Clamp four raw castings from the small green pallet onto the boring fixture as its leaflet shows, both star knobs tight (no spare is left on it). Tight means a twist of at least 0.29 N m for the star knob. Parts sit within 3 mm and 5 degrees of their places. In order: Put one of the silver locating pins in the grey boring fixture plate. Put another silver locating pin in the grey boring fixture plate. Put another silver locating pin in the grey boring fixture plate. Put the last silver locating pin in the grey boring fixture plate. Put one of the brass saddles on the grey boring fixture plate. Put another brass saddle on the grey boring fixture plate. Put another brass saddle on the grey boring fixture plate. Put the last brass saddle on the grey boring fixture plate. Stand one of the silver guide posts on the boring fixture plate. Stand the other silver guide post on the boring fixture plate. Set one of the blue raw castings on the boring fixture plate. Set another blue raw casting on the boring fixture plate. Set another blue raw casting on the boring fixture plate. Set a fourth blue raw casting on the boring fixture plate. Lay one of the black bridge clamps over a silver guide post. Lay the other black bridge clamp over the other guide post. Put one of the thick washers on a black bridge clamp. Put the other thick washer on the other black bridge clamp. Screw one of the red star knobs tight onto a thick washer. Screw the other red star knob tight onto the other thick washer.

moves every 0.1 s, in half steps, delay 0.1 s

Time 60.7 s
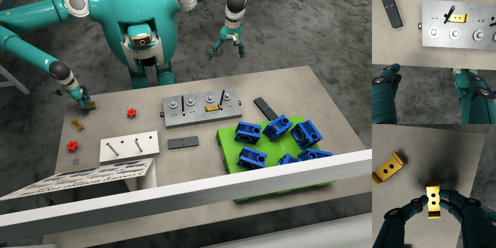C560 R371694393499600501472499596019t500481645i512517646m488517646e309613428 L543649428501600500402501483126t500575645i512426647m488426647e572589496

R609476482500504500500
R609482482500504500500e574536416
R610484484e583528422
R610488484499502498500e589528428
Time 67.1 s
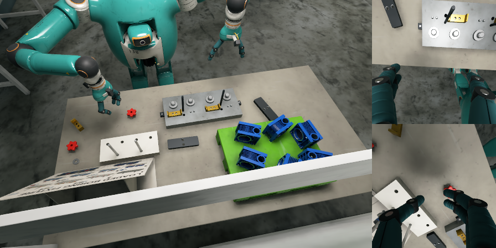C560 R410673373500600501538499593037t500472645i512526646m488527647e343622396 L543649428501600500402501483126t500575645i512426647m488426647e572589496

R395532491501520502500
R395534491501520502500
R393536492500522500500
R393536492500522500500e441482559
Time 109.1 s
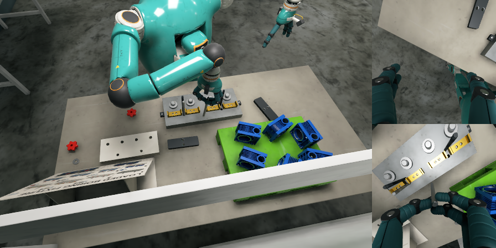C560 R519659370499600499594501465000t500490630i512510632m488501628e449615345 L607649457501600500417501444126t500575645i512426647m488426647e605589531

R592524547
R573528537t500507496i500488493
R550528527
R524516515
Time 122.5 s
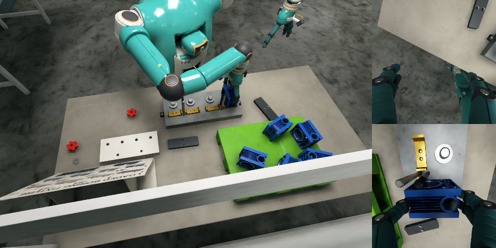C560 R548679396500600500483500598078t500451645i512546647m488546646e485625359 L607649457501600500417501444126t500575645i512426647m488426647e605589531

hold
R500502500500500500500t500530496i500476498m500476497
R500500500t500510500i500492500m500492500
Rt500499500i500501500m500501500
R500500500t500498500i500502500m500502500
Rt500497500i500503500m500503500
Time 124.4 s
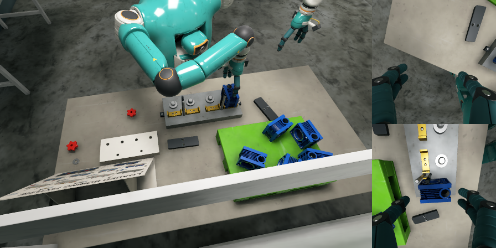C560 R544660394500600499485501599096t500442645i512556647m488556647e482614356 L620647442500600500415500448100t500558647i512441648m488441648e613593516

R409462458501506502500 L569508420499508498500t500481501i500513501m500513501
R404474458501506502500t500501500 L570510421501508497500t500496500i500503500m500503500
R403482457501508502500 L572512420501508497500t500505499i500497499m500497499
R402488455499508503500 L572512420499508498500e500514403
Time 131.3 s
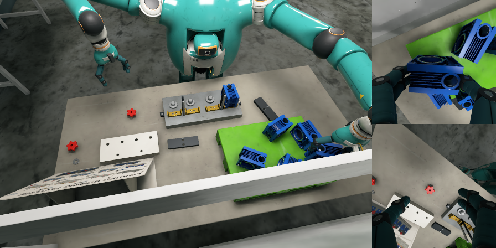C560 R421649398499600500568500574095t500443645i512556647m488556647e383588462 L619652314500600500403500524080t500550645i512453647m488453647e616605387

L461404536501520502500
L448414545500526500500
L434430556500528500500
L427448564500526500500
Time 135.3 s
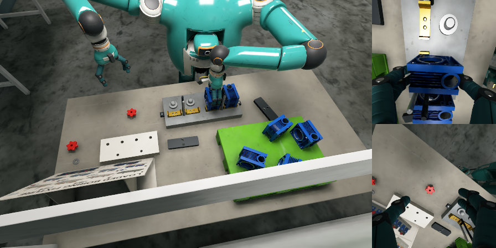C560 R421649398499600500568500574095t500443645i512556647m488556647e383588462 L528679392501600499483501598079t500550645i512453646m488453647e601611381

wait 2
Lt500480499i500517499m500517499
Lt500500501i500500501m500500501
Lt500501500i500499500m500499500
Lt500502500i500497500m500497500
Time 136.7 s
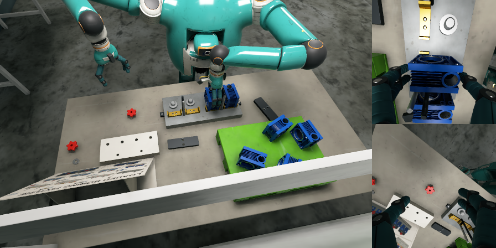C560 R420649398499600500568500574095t500443645i512556647m488556647e383588462 L528677392501600499483501598095t500557645i512445647m488445647e601610381

L504410485500480500500
L513408462500474500500
L523420441500470500500e530452519
L531442421500468500500e532466519
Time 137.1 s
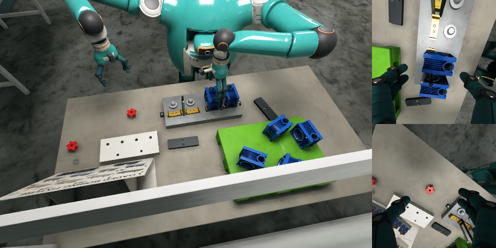C560 R420649398499600500568500574095t500443645i512556647m488556647e383588462 L530659388500600499470501595104t500561645i512440647m488440647e604599383

L536462406500468500500
L538480399500468500500
L540494398500468500500
L542502397499468498500
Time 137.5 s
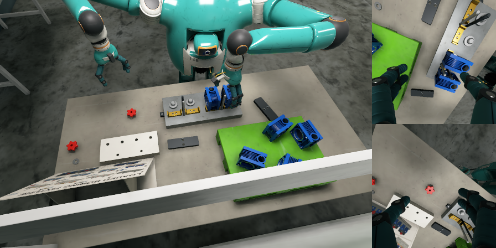C560 R421649398499600500568500574095t500443645i512556647m488556647e383588462 L537649369500600500448500585104t500561645i512440647m488440647e610595386

L542508397499468498500
L539514397499468498500
L537516398499468498500
L538518399497468499500
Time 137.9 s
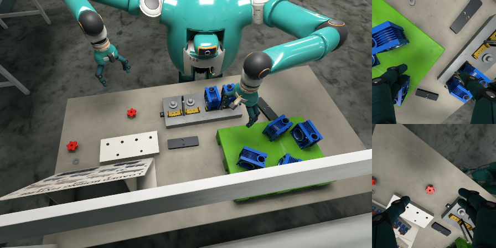C560 R421649398499600500568500574095t500443645i512556647m488556647e383588462 L547650347500600500429500570104t500561645i512440647m488440647e610598386

L538520399497470499500
L538524399497470499500
L536526406498470501500
L529530425499474498500
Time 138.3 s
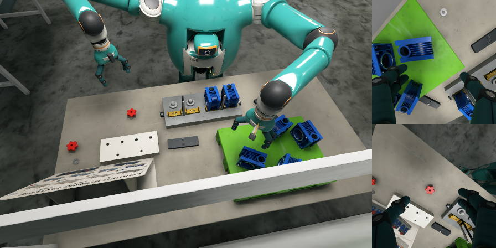C560 R421649398499600500568500574095t500443645i512556647m488556647e383588462 L556654325500600500414500551104t500561645i512440647m488440647e603602382

L517530447499482498500
L508520473497490499500
hold
hold
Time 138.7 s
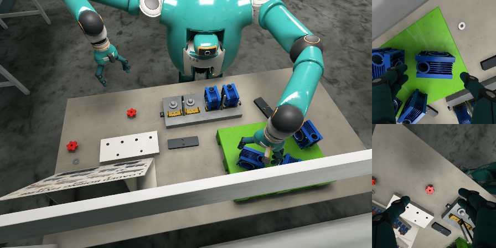C560 R420649398499600500568500574095t500443645i512556647m488556647e383588462 L561660313500600501408499538104t500561645i512440647m488440647e594606379

hold
hold
hold
L496512498
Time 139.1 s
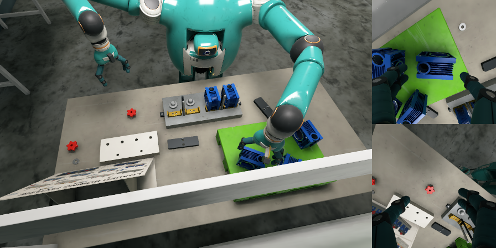C560 R420649398499600500568500574095t500443645i512556647m488556647e383588462 L561660313500600500408500538104t500561645i512440647m488440647e595606380

L495526496500502500500
L496538498
L499538498t500493500i500503500m500503500
L500534500t500492500i500504500m500504500
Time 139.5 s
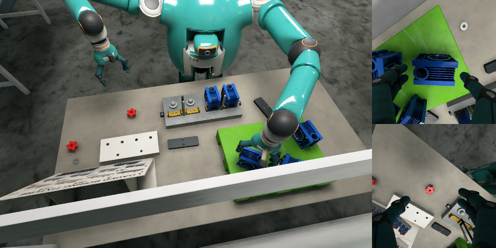C560 R420649398499600500568500574095t500443645i512556647m488556647e383588462 L560666313500600500408500539104t500561645i512440647m488440647e594608379

L500526500t500494500i500504500
L500514500t500499500i500504500m500504500
Li500504500m500504500
L500500500t500499500i500504500m500504500
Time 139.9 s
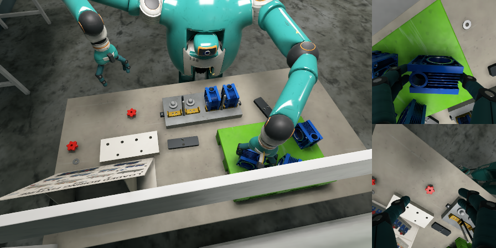C560 R420649398499600500568500574095t500443645i512556647m488556647e383588462 L560670312500600500408500539092t500555646i512445647m488445647e594611379

Lt500498500i500505500m500504500
Lt500497500i500505500m500504500
Lt500497500i500505500m500504500
Lt500497500i500505500m500504500
Lt500502500i500499500m500504500
Li500499500m500505500
Lt500487500i500510500m500509500
Lt500471497i500522498m500520498
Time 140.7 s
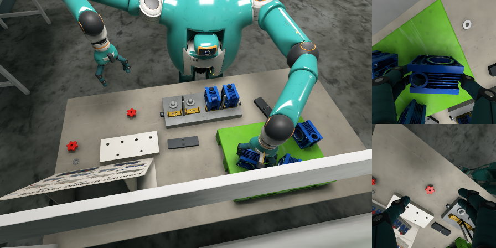C560 R421649398499600500568500574095t500443645i512556647m488556647e383588462 L560671312500600500408500539085t500554646i512450647m488452647e594611379

Lt500460493i500530496m500529496
L500496500m500529496
L498482501500494500500t500460492i500531495m500531495
L496464505500488500500
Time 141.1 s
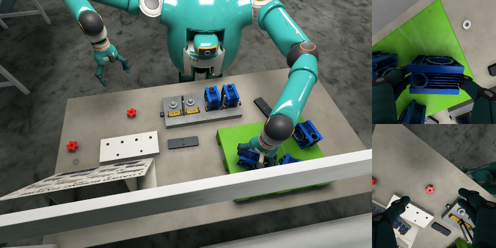C560 R420649398499600500568500574095t500443645i512556647m488556647e383588462 L560671312500600500408500539079t500550645i512454646m488454647e594611379

L486454519500478500500
L476452533500468500500
L470458545500464500500e523466509
L466468550500462500500
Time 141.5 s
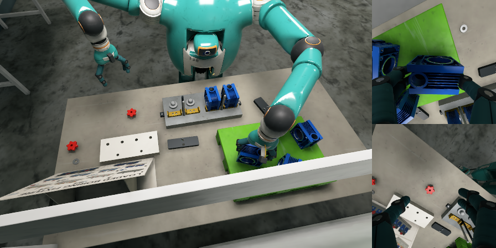C560 R420649398499600500568500574095t500443645i512556647m488556647e383588462 L557662316500600500403500524078t500549645i512454646m488454647e596606380

L464476553500462500500
L462478555500462500500
L462480555501462502500
L462484555503462501500
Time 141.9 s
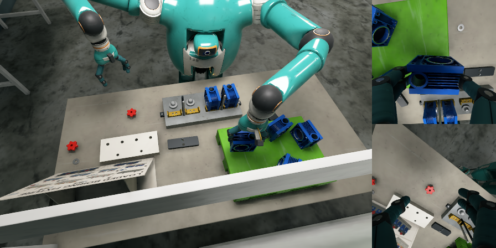C560 R421649398499600500568500574095t500443645i512556647m488556647e383588462 L549656327501600499400500496078t500549645i512454646m488454647e601601382

L460486556502462499500
L460488556500462500500
L462490555501462502500
L462490555501460502500
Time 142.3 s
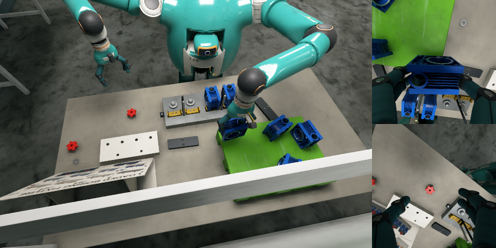C560 R420649398499600500568500574095t500443645i512556647m488556647e383588462 L540653339501600499405500468078t500549645i512454646m488454647e601598382

L460490556500460500500
L460490556500462500500
L461492557502462499500
L461494557503462501500
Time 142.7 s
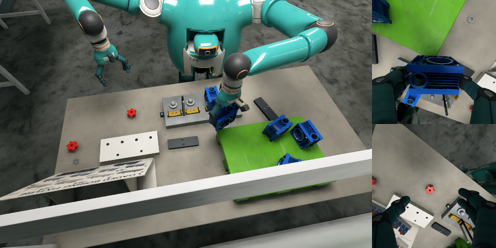C560 R420649398499600500568500574095t500443645i512556647m488556647e383588462 L532652351500600499419500442078t500549645i512454646m488454647e599595383

L460496556501462502500
L460498556500462500500e476482500
L460500556500462500500e471480500
L460504556500462500500
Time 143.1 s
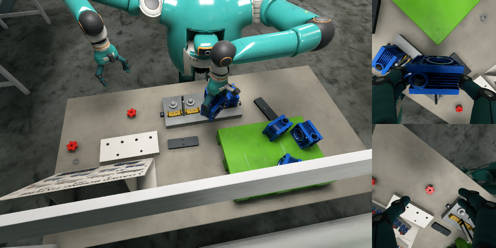C560 R421649398499600500568500574095t500443645i512556647m488556647e383588462 L523651363500600499439500421078t500549645i512454646m488454647e595592382

L460508556500462500500
L462512555500462500500
L462518555501462502500
L465524552501462502500
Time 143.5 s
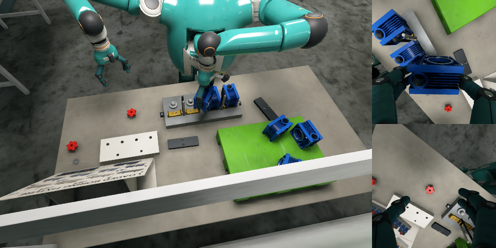C560 R420649398499600500568500574095t500443645i512556647m488556647e383588462 L514653375501600499464499407078t500549645i512454646m488454647e588589382

L468534546500462500500
L472542541500462500500
L476550533500462500500
L484556523500462500500
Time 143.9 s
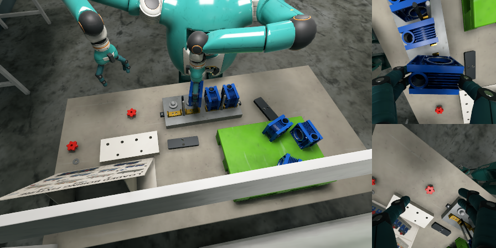C560 R420649398499600500568500574095t500443645i512556647m488556647e383588462 L507661385500600499492499400078t500549645i512454646m488454647e580591381

L493550514501468502500
L497538507501478502500
L498520501500488500500
hold
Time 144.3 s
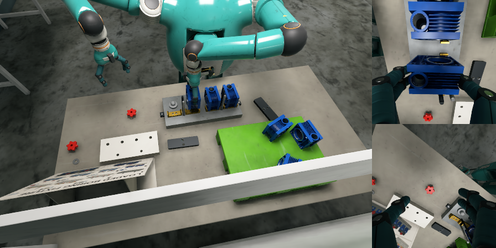C560 R420649398499600500568500574095t500443645i512556647m488556647e383588462 L504671389500600499515499401078t500549645i512454646m488454647e576595379

hold
hold
L494504499497500499500
L489508498494500499500
L490508499
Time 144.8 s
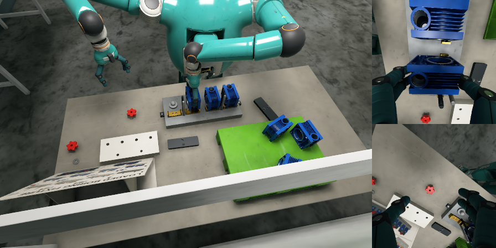C560 R421649398499600500568500574095t500443645i512556647m488556647e383588462 L504673389501600499517498401078t500549645i512454646m488454647e575596379

L496508501
L500510500
L502512499
L502518499
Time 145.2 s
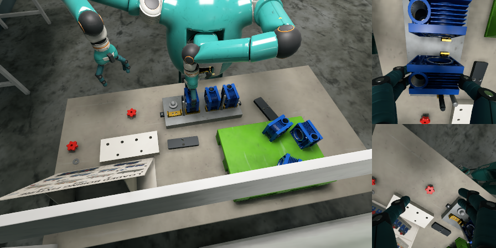C560 R420649398499600500568500574095t500443645i512556647m488556647e383588462 L502675388501600497517497401078t500549645i512454646m488454647e573597379

L500522500
hold
L500502500
hold
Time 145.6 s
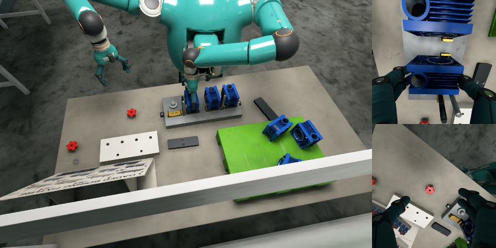C560 R420649398499600500568500574095t500443645i512556647m488556647e383588462 L503679388501600497517497402078t500549645i512454646m488454647e572599379

hold
L500500500t500480498i500516499m500516499
Lt500499500i500500501m500500501
Lt500501500i500499500m500499500
Lt500502500i500498500m500498500
Lt500503500i500497500m500497500
Lt500506500i500493500m500493500
